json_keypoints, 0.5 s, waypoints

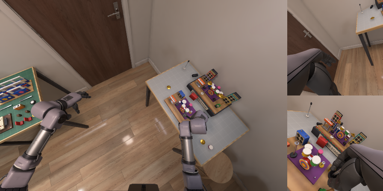R 350 -349 938, 0 0 -100, 66 -75 0, 17, tips 15 28 125, 22 60 126, 5 60 125, -12 42 56, -28 39 51. L 419 392 1030, 0 0 -100, -93 37 0, 96, tips 15 12 123, 26 -105 124, 5 -106 125, -16 -106 122, -40 -102 103. Base. Head 0 69. Camera 216 0 1707, 36 0 -93, 0 -100 0
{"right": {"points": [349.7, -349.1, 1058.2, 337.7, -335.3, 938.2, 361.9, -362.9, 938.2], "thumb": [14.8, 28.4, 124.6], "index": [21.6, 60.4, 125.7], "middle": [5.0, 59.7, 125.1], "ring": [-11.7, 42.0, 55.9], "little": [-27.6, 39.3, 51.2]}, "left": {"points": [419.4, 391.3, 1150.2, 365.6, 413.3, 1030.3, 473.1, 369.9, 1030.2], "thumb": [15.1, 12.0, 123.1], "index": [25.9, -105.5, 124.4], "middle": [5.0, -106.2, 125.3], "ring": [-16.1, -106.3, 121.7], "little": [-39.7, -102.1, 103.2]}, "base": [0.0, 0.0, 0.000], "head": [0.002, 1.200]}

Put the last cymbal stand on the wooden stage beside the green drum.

{"right": {"points": [373.2, -341.5, 982.5, 366.2, -333.4, 862.4, 380.4, -350.2, 862.5], "thumb": [15.7, 42.4, 121.2], "index": [20.6, 53.8, 123.4], "middle": [5.0, 53.5, 123.0], "ring": [-11.5, 41.2, 56.4], "little": [-27.3, 39.4, 51.1]}, "left": {"points": [419.5, 391.4, 1150.4, 365.6, 413.2, 1030.5, 473.1, 369.8, 1030.3], "thumb": [15.0, 11.9, 123.1], "index": [25.9, -105.4, 124.4]}, "base": [0.0, 0.2, 0.000]}
